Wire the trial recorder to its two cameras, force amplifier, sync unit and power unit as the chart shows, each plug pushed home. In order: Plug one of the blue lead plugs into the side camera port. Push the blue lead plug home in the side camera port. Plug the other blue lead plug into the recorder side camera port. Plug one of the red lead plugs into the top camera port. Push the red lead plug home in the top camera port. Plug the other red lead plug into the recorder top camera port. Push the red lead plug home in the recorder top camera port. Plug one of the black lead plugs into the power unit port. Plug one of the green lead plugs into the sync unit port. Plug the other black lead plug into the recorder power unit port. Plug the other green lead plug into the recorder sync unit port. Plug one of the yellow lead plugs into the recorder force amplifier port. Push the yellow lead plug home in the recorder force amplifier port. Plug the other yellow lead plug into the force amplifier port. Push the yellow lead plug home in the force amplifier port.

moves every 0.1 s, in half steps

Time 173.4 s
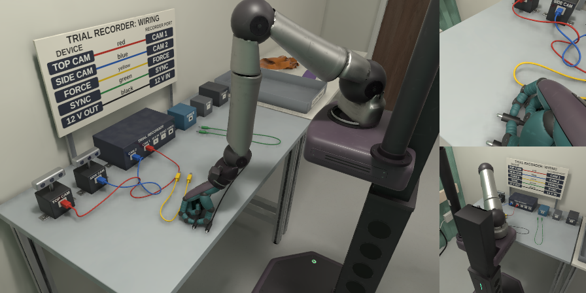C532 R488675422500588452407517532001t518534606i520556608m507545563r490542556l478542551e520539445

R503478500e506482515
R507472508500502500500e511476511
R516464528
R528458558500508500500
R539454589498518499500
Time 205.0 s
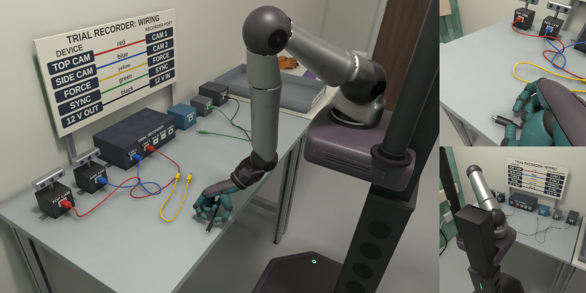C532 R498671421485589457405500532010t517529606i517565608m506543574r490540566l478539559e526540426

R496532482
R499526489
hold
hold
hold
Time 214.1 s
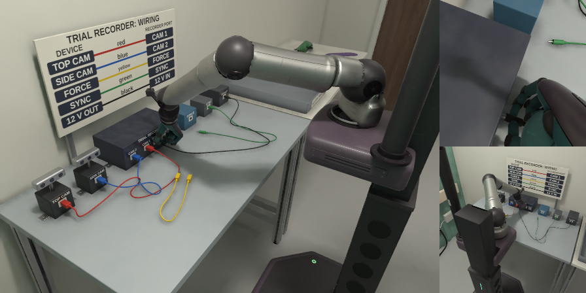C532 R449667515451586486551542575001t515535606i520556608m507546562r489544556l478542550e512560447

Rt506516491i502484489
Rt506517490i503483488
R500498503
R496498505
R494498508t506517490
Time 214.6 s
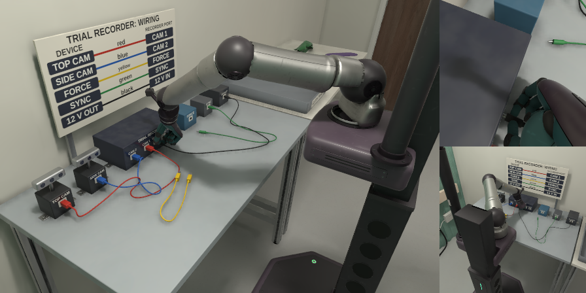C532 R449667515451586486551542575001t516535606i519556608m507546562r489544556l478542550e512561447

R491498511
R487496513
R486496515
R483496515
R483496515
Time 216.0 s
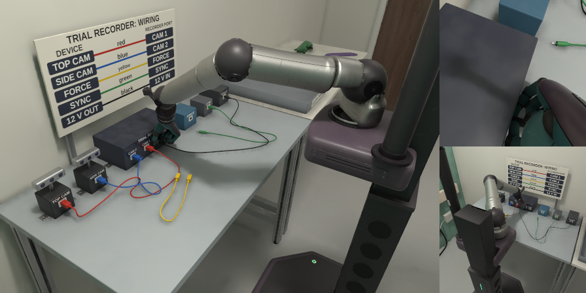C532 R446666516451586486552542575000t514535605i518556608m507546562r489544556l478542550e512563449

R499498504
R502498501
R504498501
hold
R504498501t503511495i502489494
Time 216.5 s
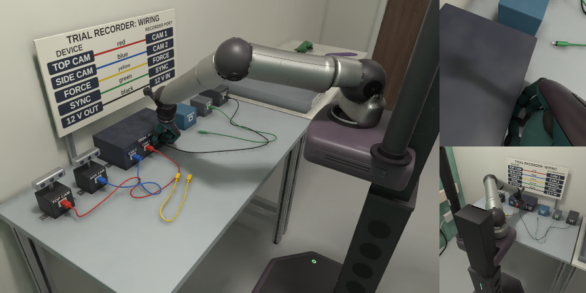C532 R447666516451586486551542575000t515535606i519556608m507546562r489544556l478542550e512562449

Rt500502499i500498499
Rt499498500i500502500
Rt499496500i499504500
Rt500492500i499510499m500499502r500499501l500499501
Rt501491501i498512499m500498506r501497503l501497503
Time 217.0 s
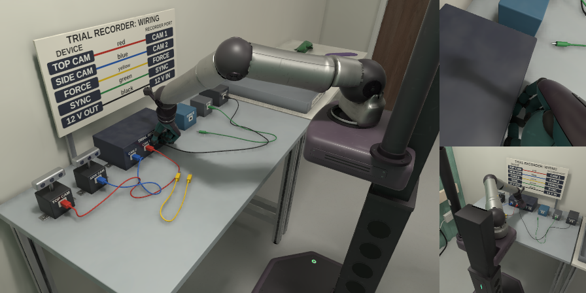C532 R447666516451586486551542575007t514531606i518560608m507545563r489543556l478542551e512562449

Rt502495500i499508499m500498507r501496505l501499504
Rt503499501i500502500m500499507r500498506l501499506
R506492502t502501500m500500506l501499505
R512478504r500500503
R522464504m500500503r500500502l501499502
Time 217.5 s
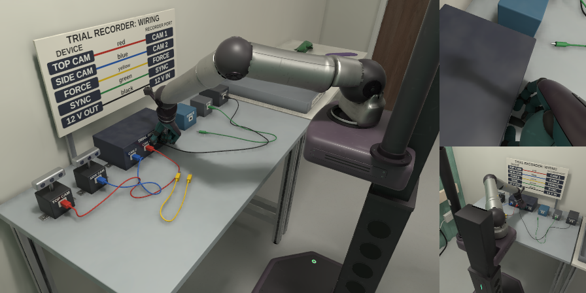C532 R447666516451586486551542575014t517526606i517567608m507543572r490540563l479539557e512561449

R536452496r500500502l500500502
R544456489r500500502
R534468489r500500502
hold
hold
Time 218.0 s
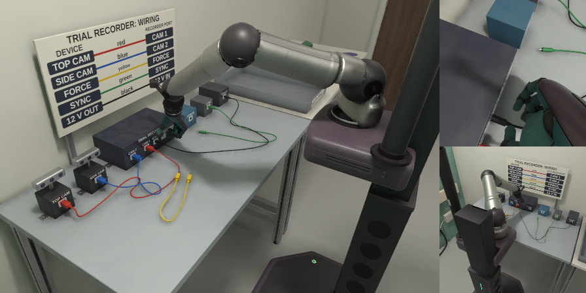C532 R453659515451586486551542575013t517527606i517567608m507543574r490540566l479539559e515552446

R504498501
hold
hold
R523482510506494499500t500501500i500499500
R546470523512488497500t500504499i500496498m500500499r500501499l500500499
R572466544521482496500t500502499i500498499m499500500r500501500l501500500
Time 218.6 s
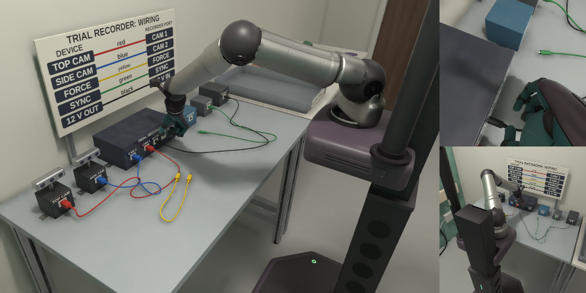C532 R456657516452586487550540577012t517528606i517566608m507543574r490540566l478539559e515550445

R590474560527478495500t501505498i501495498m500500498r500501498l500500498
R600490573529474495500t501500500i500500501m500500501r500500501l500500501
R604500581531474496500t500502500i500497500m500500499r500500499l500500499
R604510584531474496500t500498501i500502501m500500502r500500501l500500501
R603518586532476497500t500498501r500500501
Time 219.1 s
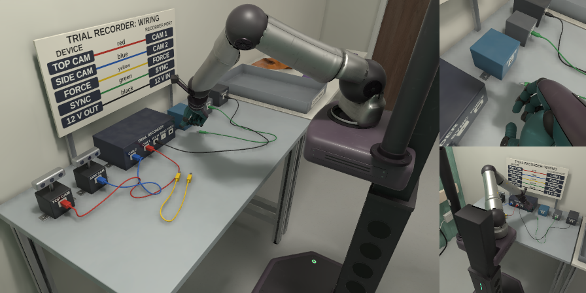C532 R474655530456589495537523590007t518531605i518563607m506543573r490541565l479539559e518542450

R601526585531478499500t500498501i500502501
R600532583531478499500
R590538576527480501500
R578542566523482500500
R557546550516488502500
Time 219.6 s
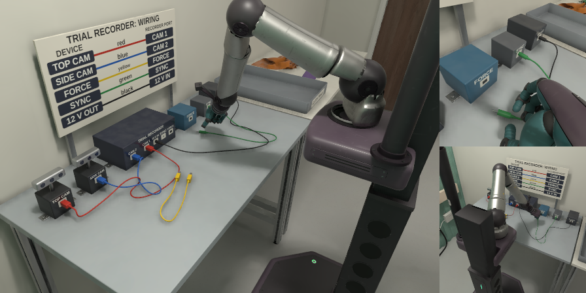C532 R492661547456590507523504597010t518529606i518565608m506543575r490540566l478539559e518541469

R541546535
R525534520504496501500
hold
R506508502
hold
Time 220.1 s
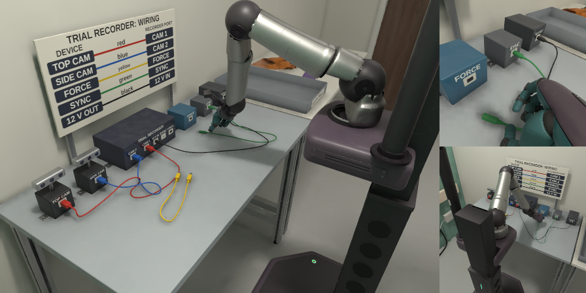C532 R497668551455589509520500598010t518529606i518565608m506543575r490540566l478539559e518545478

hold
hold
R489502504
R477506507
R465510508
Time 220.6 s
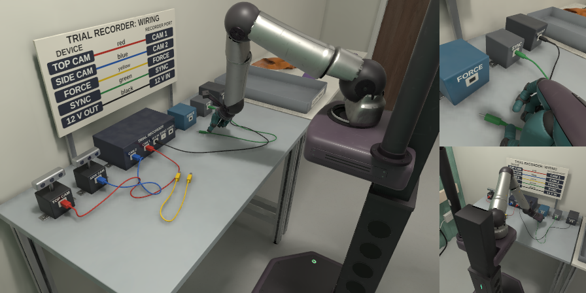C532 R495668552456589509520500598010t518529606i518565608m506543575r490540566l478539559e518546477

R463516509
R467522507
R471526505502500501500
R481530505
R488528503
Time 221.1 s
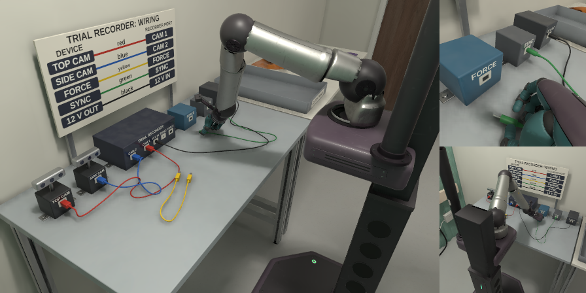C532 R488673553455589509520500598010t518529606i518565608m506543575r490540566l478539559e515553475

R496520502
hold
R502504501
Rt500505500i500495500
hold
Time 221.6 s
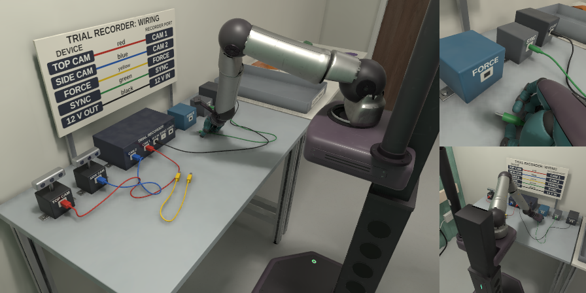C532 R488675553455589509520500598007t518531606i518563608m506543575r490540566l478539559e514556475

Ri500495500
Ri501495500
Rt500501500i501495500
Rt500501500i501495500
Rt500499499i500498499m500500499
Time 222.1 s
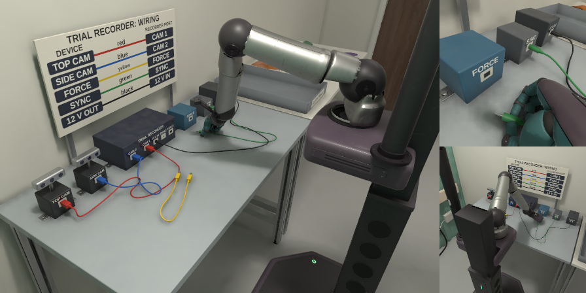C532 R488675553455589509520500598001t518533607i519557609m506543575r490540566l478539559e514556475

Rt500503497i500496497m500500498r500500498l501500498
Rt501507496i501494495m500500497r500500497
Rt501508496i501494496m500500497l501501497
Rt501508497i502492497m500500497r500500497
Rm500500497r500500497l501500498
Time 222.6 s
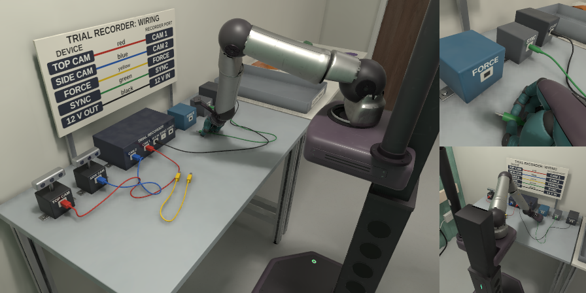C532 R488675553455589509520500598000t518534606i519556608m507543571r490540563l479540556e514556475

Ri501492496m500500497l500500498
Rt501509496m500500497r500500497l500500498
hold
Rm500500497r500500497l500501498
hold
R503498500t501510495i502490494m500500497r500501498l500501498
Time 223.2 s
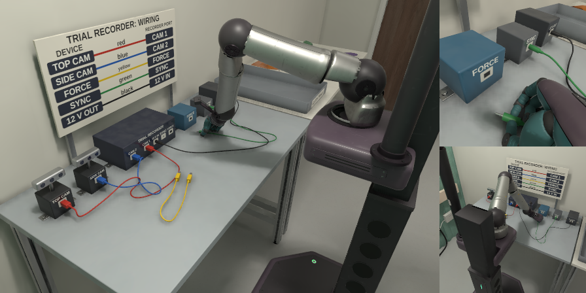C532 R488675553455589509520500598000t518535606i519556608m507543565r490540558l479541553e514556475

R503492500t501516491i503485490m500501498
R503486500t502517490i504484489
R502480501t501514493i503487492m500501498r499501499l500501499
R501474498t501509496i502491495m500501498r499501498
R495462491494504501500l500501499
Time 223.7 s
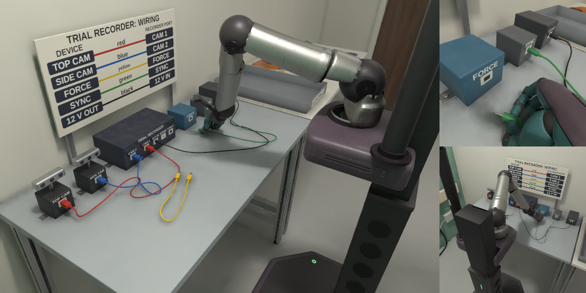C532 R488672553455589509520500598001t518535606i519556608m507545562r490542556l478542551e514554475

R486448476489508501500r500501499
R470438454479516504500
R459440432471524505500
R447452415465528506500
R439466406462530506500i500490494m500500501r500501500
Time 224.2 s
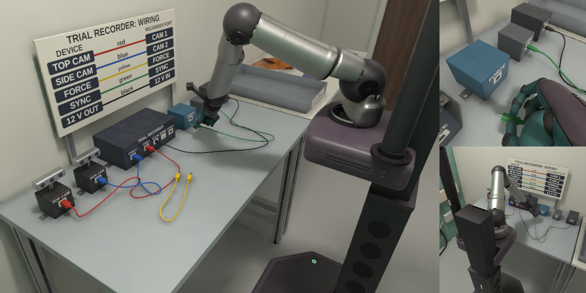C532 R481662542453588501532516593001t518535606i520556608m507545562r490542556l478542551e516545464

R431482403463532509500t501511494i500489493
R428494403461532510500t501510495i501490494
R428510410466530511500t501509496i502491495
R429520422469526511500
R439528442478518508500t501510495i501489494
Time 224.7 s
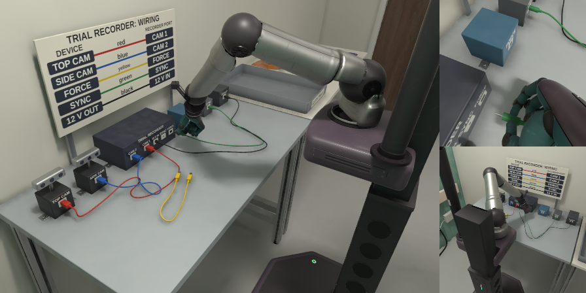C532 R466663524447584491548539579001t518535606i519556608m507545563r490543556l478542551e515548450

R451528462t501509495i501490494
R470522479t501509496i501491495
hold
hold
hold
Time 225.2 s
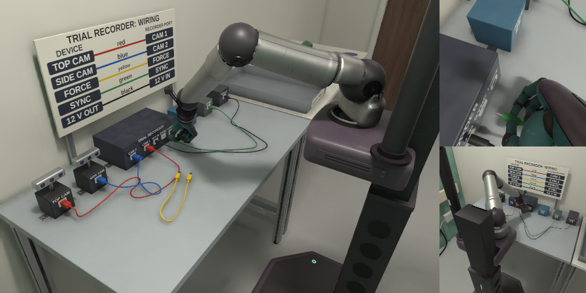C532 R461666520445583489549542576001t518535606i519556609m507545563r490543556l478542551e514553448

hold
hold
R495498506497500495500
R489498511495500491500
R483498515491502488500
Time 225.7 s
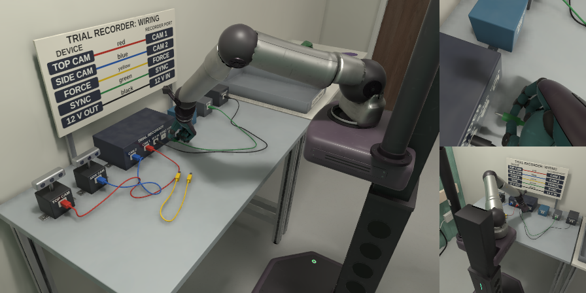C532 R460666521448584488551542575001t518535606i519556609m507545563r490543556l478542551e514554449

R483500515490502487500
hold
R495498506
hold
hold
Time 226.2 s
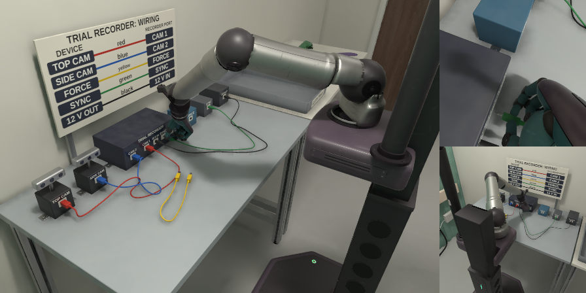C532 R458666523452586485553542573001t518535606i519556609m507545563r490543556l478542551e513557452

hold
R500500500
R499500502501498498500
hold
R499498502
R499498502500500500500
R498498503
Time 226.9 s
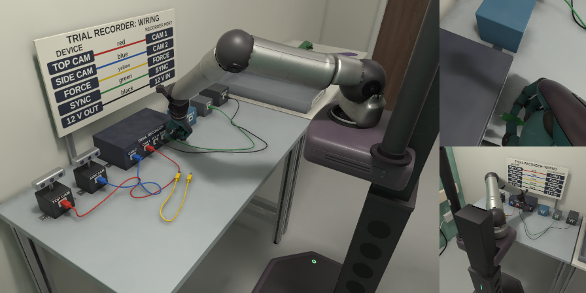C532 R457667523453587485553542574001t518535606i519556609m507545563r490543556l478542551e512558452

R495498506
R491498508
hold
Rt503510495i502489493
Rt503512494i502488492
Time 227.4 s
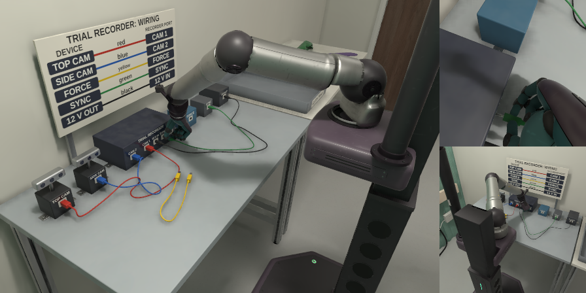C532 R457667523453587485553542574001t517535606i519556609m507545563r490543556l478542551e512559452

Rt503514493i502486491
Rt504515492i502484490
Rt504517490i502483488
Rt505518490
Ri504483488
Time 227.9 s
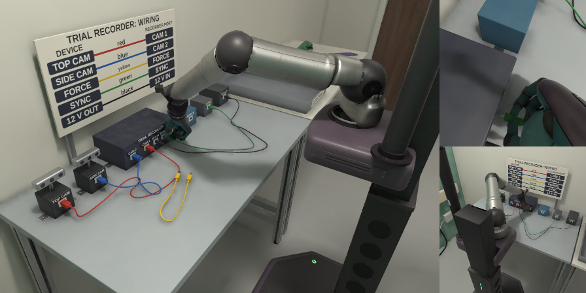C532 R457667523453587485553542574000t516535606i519556609m507545563r490543556l478542551e512559452

hold
R500498503
R504500501
R507500498
R510498497
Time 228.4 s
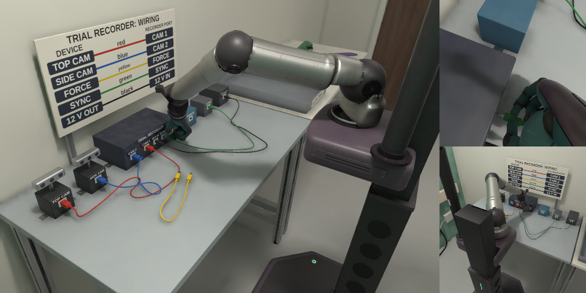C532 R457667523452587485553542574000t517535606i518556609m507545563r490543556l478542551e512558452

R512498494t504516491
R513498493t503512494i503487492m500500499r500500499
Rt502508496i502491494
R508498496
hold
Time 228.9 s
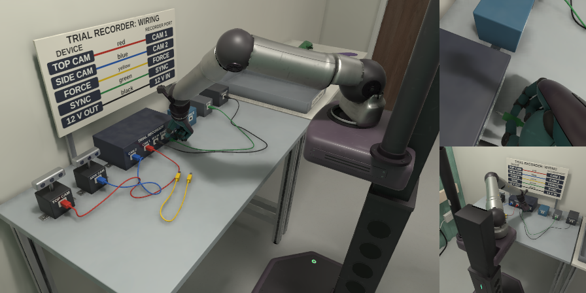C532 R458667522452587485553542574001t519535607i518556609m507545562r490543555l478542551e513557451

hold
hold
hold
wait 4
R500498503500494503500
R498500503503490505500
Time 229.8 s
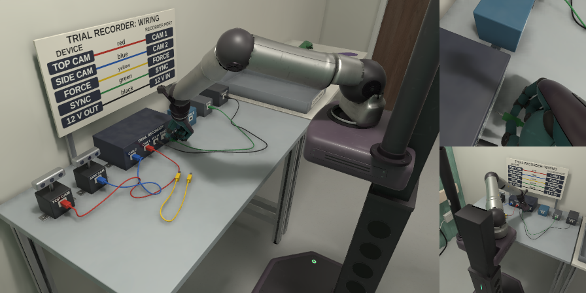C532 R458667522452586485552542574000t519535606i519556608m507545562r490543555l478542551e513557451

R496500505502490507500
hold
R498498503
R499498502500498500500
R498498503
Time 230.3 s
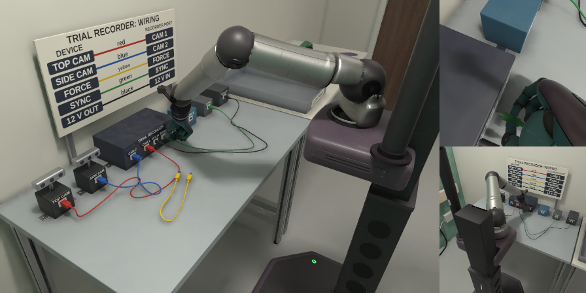C532 R457667523451585484548542577000t519535606i519555608m507545562r490543555l478542551e513556453

R496498505
R495498506t501509496i502491494m500500501
R492498507i502490494
R492498507t501510495i502489493
Rt502512494i502487492
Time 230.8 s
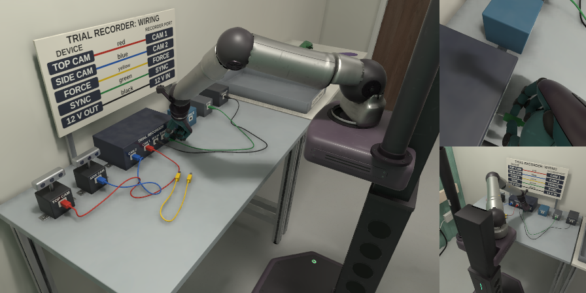C532 R457667524451586483548542577000t517535606i520556609m507545563r490543555l478542551e512557454

Rt503514493i503486490
Rt504515492i503484489
Rt504517491i503483488
hold
hold
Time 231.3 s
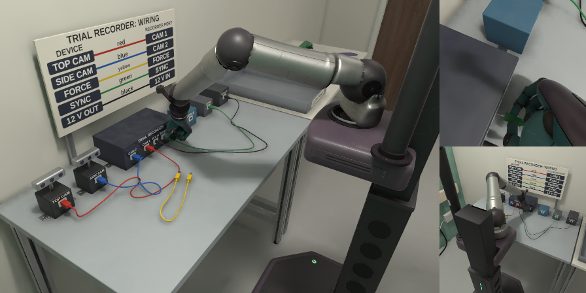C532 R457667524451586483548542577000t517535606i519556609m507545563r490543555l478542551e512557454

R499498502i504482487
R502498501
R504498498
R508498496
R512498494
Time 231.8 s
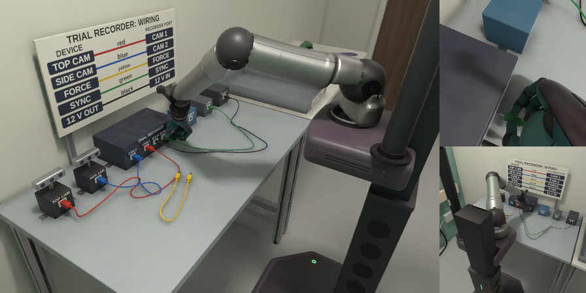C532 R457667523451586484548542577000t518535606i519556609m507545563r490543555l478542551e512557453

R515498494t504516492i504484489
R512498494t503511495i503488492m500500499
Rt502508497i502491494
hold
hold
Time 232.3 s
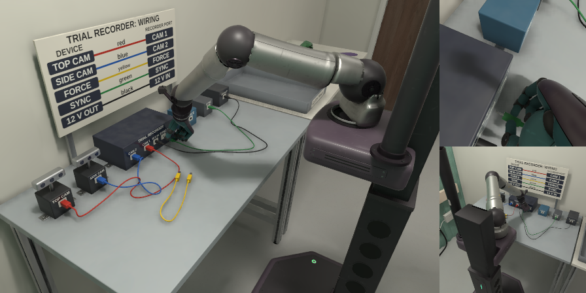C532 R458667522451586484548542577001t519535607i519556609m507545562r490543555l478542551e513555453

R499496502
R496494502
R495494503502498501500
hold
R498498503
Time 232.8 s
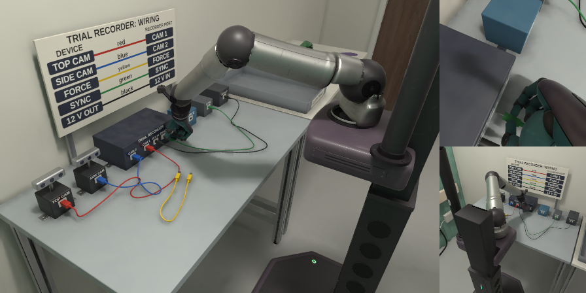C532 R457667523451586484547542577001t519535607i519556609m507545562r490543555l478542551e513556453

R498498503
R495498506
R492498507
R492498507
R493498505499500502500t502510495i502489493m500500501
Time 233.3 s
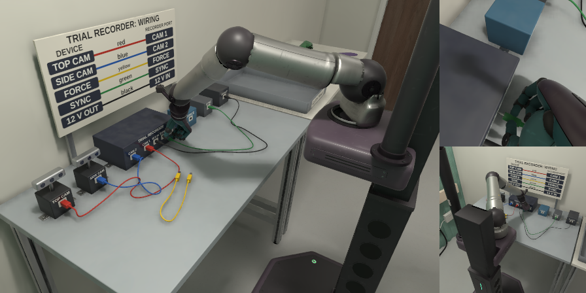C532 R456667523451586484547542578001t518535607i519556608m507545562r490543555l478542551e513556453

Rt502512494i502488492
Rt502513493i502486490
Rt502515492i501484488
Rt503517491i501482487
Rt504517490
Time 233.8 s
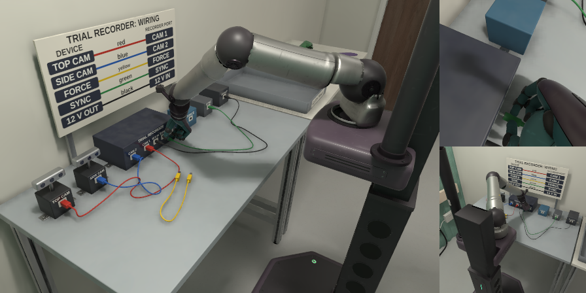C532 R456667524451585483547542577000t517535606i519556609m507545563r490543555l478542551e513556454

hold
hold
hold
R498496506
R493494509
R489494511
